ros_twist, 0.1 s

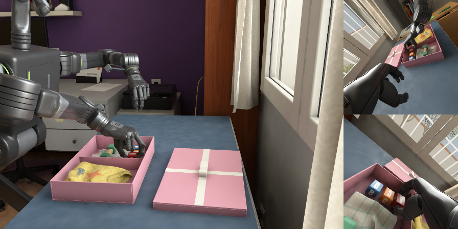R 488 -92 50, 25 3 -97, 96 11 26, 28, tips 15 25 124, 23 67 125, 6 68 125, -10 42 56, -22 41 51. L 413 195 144, 10 -14 -98, -56 81 -18, 36, tips 15 -21 124, 24 -72 125, 6 -73 125, -10 -40 66, -22 -39 59. Base. Camera 820 -1009 469, -20 94 -28, 98 21 -1

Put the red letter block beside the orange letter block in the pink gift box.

right_twist: {linear: {x: 0.005, y: -0.006, z: -0.008}, angular: {x: 0.00, y: 0.00, z: 0.00}}
right_gripper: {position: 0.013}
right_thumb: {thumb_x: 0.000, thumb_y: 0.000, thumb_z: 0.000}
right_index: {index_x: 0.000, index_y: 0.000, index_z: 0.000}
right_middle: {middle_x: 0.000, middle_y: 0.000, middle_z: 0.000}
right_ring: {ring_x: 0.000, ring_y: 0.000, ring_z: 0.000}
right_little: {little_x: 0.000, little_y: 0.000, little_z: 0.000}
left_twist: {linear: {x: 0.000, y: 0.000, z: 0.000}, angular: {x: 0.00, y: 0.00, z: 0.00}}
left_gripper: {position: 0.036}
left_thumb: {thumb_x: 0.000, thumb_y: 0.000, thumb_z: 0.000}
left_index: {index_x: 0.000, index_y: 0.000, index_z: 0.000}
left_middle: {middle_x: 0.000, middle_y: 0.000, middle_z: 0.000}
left_ring: {ring_x: 0.000, ring_y: 0.000, ring_z: 0.000}
left_little: {little_x: 0.000, little_y: 0.000, little_z: 0.000}
cmd_vel: {linear: {x: 0.000, y: 0.000}, angular: {z: 0.00}}
